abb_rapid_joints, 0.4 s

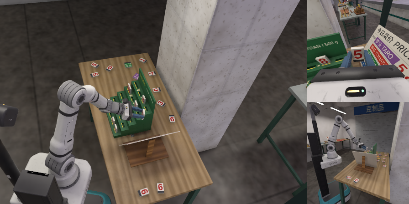R joints 24 16 133 -113 52 -28, 448 -350 276, 24 -89 -38, -97 -25 -3, 37. Torso joints 478. Base. Camera -536 -404 1572, 64 0 -77, 13 -99 11
MoveAbsJ [24.2,16.3,133.5,-113.5,51.5,-28.4], vmax, fine, tool0;
g_MoveTo 36.9;
Set_torso [478.0];
Set_base [0.0,0.0,0.0];

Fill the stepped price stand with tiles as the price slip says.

MoveAbsJ [19.2,30.3,131.7,-130.2,61.4,-13.9], vmax, fine, tool0;
g_MoveTo 0.0;
